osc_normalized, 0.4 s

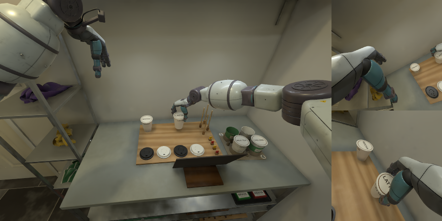R 874 -200 155, 1 -1 -100, 83 56 0, 79, tips 21 9 153, 34 108 154, 9 108 155. L 744 198 561, 0 0 -100, -100 0 0, 119, tips 22 14 152, 30 -130 154, 6 -130 154. Base. Camera 141 -9 746, 81 -10 -58, -12 -99 0

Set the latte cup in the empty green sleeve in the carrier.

[-0.449, -0.373, 0.150, -0.005, -0.001, -0.025, -0.07, 0.000, 0.000, 0.000, 0.000, 0.000, 0.000, 0.000, 0.000, 0.000, 0.000, 0.000, 0.000, 0.000, 0.000, 0.000, -1.00, 0.000, 0.000, 0.000, 0.000, 0.000, 0.000, 0.000, 0.000, 0.000, 0.000, 0.000, 0.000]
